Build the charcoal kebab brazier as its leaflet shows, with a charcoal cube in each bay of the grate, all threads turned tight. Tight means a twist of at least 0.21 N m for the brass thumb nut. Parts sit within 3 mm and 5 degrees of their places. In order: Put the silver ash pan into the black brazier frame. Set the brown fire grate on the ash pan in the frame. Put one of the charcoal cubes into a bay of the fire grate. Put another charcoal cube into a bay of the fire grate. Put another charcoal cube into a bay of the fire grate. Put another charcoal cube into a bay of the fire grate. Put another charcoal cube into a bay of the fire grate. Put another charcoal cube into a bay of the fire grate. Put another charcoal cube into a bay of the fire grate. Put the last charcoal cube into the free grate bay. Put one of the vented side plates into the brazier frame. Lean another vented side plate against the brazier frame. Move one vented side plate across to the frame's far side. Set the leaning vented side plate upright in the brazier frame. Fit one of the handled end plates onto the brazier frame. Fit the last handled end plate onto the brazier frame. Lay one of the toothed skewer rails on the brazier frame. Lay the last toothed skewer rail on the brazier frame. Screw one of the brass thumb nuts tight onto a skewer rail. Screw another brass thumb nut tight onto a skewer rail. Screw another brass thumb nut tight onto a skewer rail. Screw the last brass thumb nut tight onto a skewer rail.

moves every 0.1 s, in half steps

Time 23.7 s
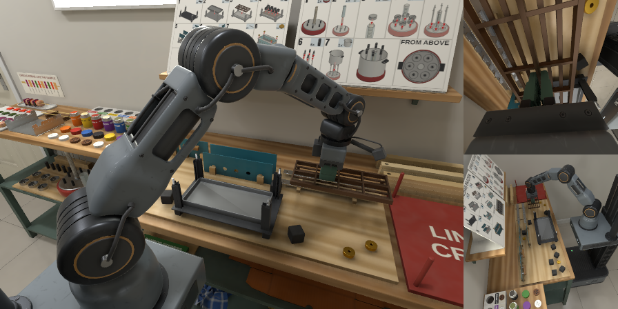C531 R560598391500600501466501406006e494516350

R452434508
R431452511
R415468513
R405482514
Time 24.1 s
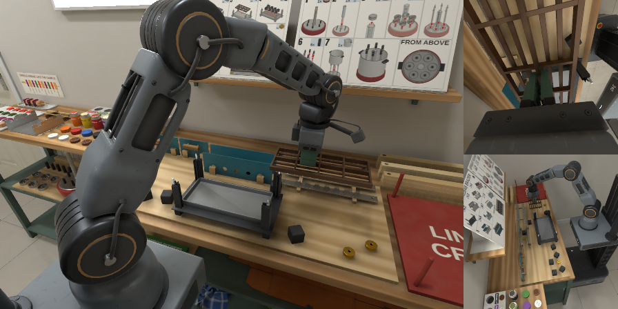C531 R544589394500600501466501406006e483507347

R399492514
R395498516
R395500516
R397502514
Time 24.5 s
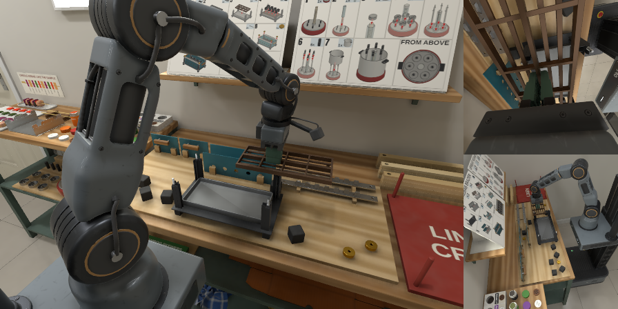C531 R522589397500600501466501406006e470500344

R397502514
R395502516
R395504516
R401512514
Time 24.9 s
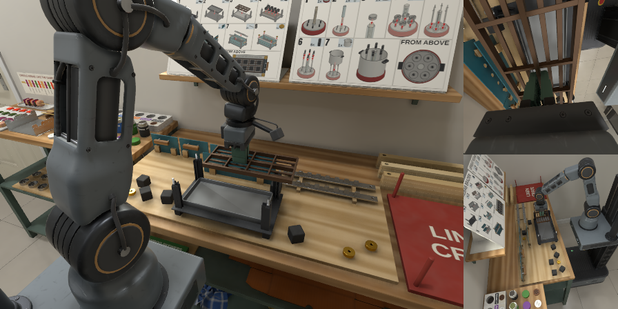C531 R500591400500600501466501406006e460497340

R407520513
R427528512
R456530507
R480526504
